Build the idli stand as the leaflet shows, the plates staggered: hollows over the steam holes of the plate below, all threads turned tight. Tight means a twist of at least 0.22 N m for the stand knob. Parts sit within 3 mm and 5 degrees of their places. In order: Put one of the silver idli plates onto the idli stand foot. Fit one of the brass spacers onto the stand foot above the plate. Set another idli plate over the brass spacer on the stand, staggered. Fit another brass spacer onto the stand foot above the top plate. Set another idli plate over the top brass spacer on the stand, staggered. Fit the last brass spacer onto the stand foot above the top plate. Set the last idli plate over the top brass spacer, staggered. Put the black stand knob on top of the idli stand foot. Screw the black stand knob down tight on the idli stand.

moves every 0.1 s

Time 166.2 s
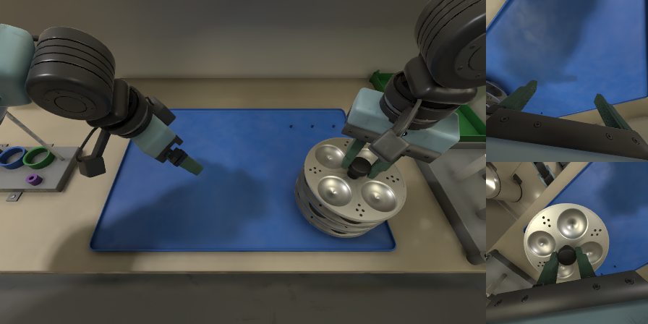C556 R548582296501600501415500552032e621530272 L468590315525594524432500573110e384516282 E500556

R499507500499527501500
R499507500499526501500
R500507500499520501500
R500507500499514501500
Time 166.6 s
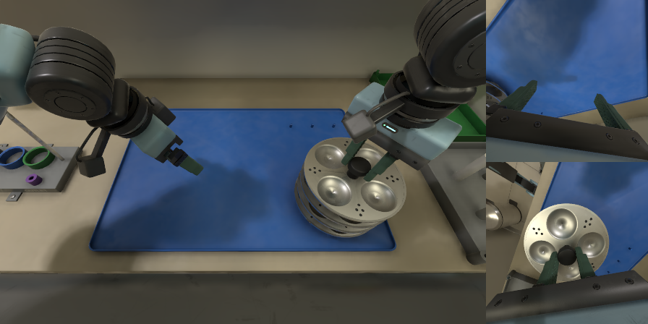C556 R547582296500600500438500578032e620530272 L468590315525594524432500573110e383516282 E500556

R500500501500499500500
hold
hold
hold
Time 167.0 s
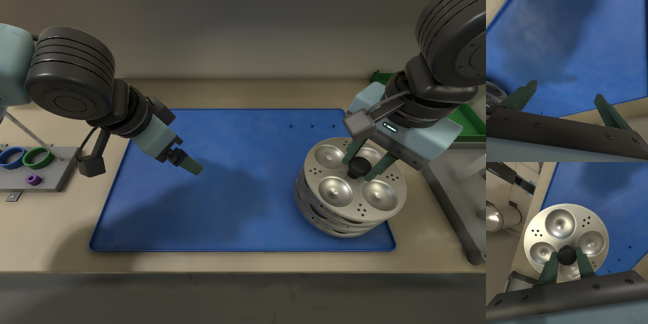C556 R547582296500600500437500578032e620530271 L468590315525594524432500573110e383516282 E500556

R500500500500500500500
R500500500500500500528
hold
hold
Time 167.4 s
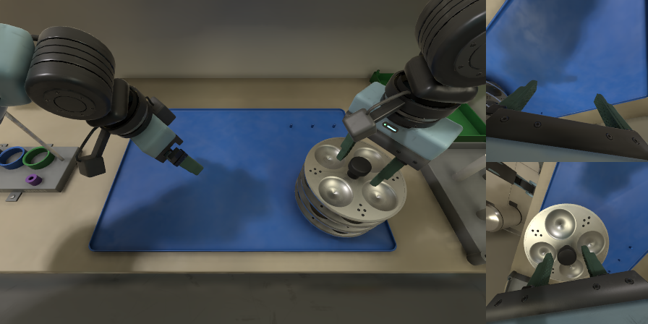C556 R548582296500600500437500578060e621530271 L468590315525594524432500573110e383516282 E500556

hold
hold
R500495500
R500487500
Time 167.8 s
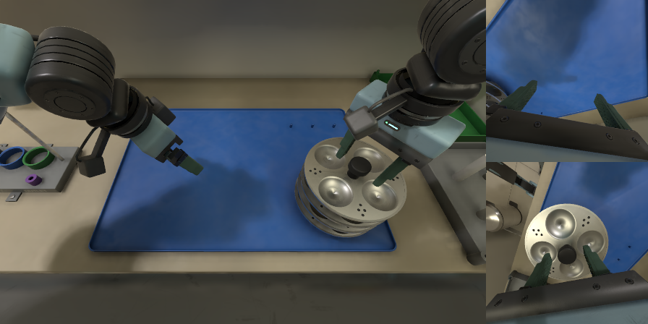C556 R548580296500600500437500578060e620530271 L468590315525594523432500573110e383516282 E500556

R507480498502500503500
R517477495504500507500
R527479494506500510500
R531485492507500512500
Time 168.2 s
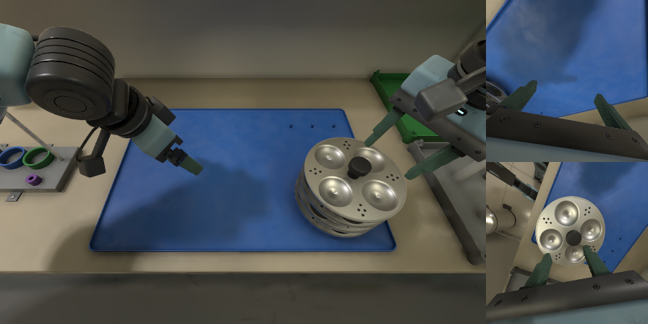C556 R556571294489599508438487578060e629530260 L468590315525594524432500573110e383516282 E500556

R531489493507500513500
R530490493507500512500
R524492494505500509500
R516495496503500506500
